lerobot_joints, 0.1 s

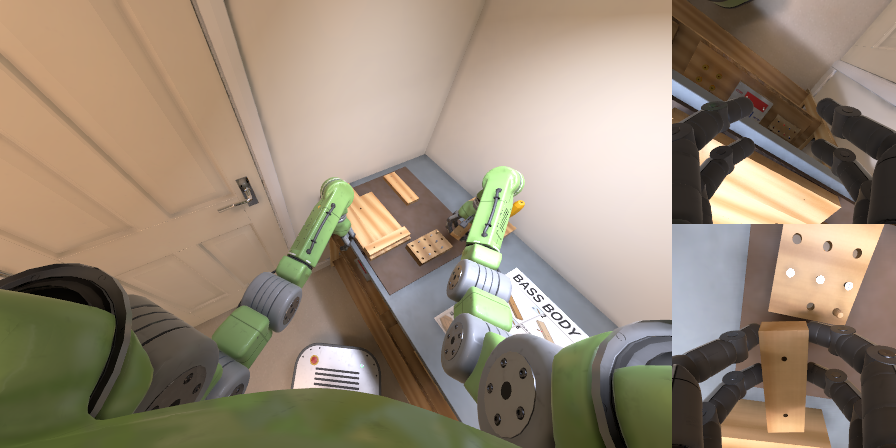R joints 22 23 28 53 48 -131 -22, 567 -400 109, 0 0 -100, 69 73 0, 28, tips 18 -22 145, 18 22 146, -18 22 146, -18 -22 146. L joints -20 -7 64 43 44 -125 -47, 500 42 92, 0 0 -100, 37 93 0, 48, tips 19 32 147, 18 -31 147, -18 -32 147, -18 31 147. Torso joints 818. Base. Camera 102 3 802, 55 5 -83, 10 -100 0
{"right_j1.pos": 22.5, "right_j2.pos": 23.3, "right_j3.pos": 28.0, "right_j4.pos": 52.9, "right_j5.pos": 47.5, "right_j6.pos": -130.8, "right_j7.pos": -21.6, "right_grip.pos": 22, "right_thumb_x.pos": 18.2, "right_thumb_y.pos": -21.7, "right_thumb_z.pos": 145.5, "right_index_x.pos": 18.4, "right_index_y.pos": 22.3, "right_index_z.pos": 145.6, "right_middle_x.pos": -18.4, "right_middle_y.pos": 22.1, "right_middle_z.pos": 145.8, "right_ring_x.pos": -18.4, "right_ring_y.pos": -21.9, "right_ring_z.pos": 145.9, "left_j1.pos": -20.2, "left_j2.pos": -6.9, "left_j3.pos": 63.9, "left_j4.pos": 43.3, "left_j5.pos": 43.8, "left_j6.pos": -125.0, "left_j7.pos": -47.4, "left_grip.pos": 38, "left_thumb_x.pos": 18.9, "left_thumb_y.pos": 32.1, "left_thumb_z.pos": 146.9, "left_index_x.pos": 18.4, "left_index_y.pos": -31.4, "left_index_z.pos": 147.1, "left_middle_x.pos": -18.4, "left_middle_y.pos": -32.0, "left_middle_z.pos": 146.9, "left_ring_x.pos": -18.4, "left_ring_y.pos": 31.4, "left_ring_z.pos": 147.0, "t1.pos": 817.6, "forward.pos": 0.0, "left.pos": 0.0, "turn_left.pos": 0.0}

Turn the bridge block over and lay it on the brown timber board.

{"right_j1.pos": 22.3, "right_j2.pos": 23.6, "right_j3.pos": 27.7, "right_j4.pos": 52.6, "right_j5.pos": 47.3, "right_j6.pos": -130.6, "right_j7.pos": -21.6, "right_grip.pos": 11, "right_thumb_x.pos": 18.2, "right_thumb_y.pos": 8.1, "right_thumb_z.pos": 130.3, "right_index_x.pos": 18.4, "right_index_y.pos": -20.3, "right_index_z.pos": 121.1, "right_middle_x.pos": -18.4, "right_middle_y.pos": -21.4, "right_middle_z.pos": 119.4, "right_ring_x.pos": -18.4, "right_ring_y.pos": 21.0, "right_ring_z.pos": 120.9, "left_j1.pos": -20.0, "left_j2.pos": -6.5, "left_j3.pos": 63.5, "left_j4.pos": 43.0, "left_j5.pos": 43.8, "left_j6.pos": -124.9, "left_j7.pos": -47.6, "left_grip.pos": 38, "left_thumb_x.pos": 18.9, "left_thumb_y.pos": 32.1, "left_thumb_z.pos": 147.0, "left_index_x.pos": 18.4, "left_index_y.pos": -31.3, "left_index_z.pos": 147.1, "left_middle_x.pos": -18.4, "left_middle_y.pos": -31.9, "left_middle_z.pos": 146.9, "left_ring_x.pos": -18.4, "left_ring_y.pos": 31.3, "left_ring_z.pos": 147.0, "t1.pos": 817.6, "forward.pos": -0.3, "left.pos": -0.2, "turn_left.pos": 0.0}
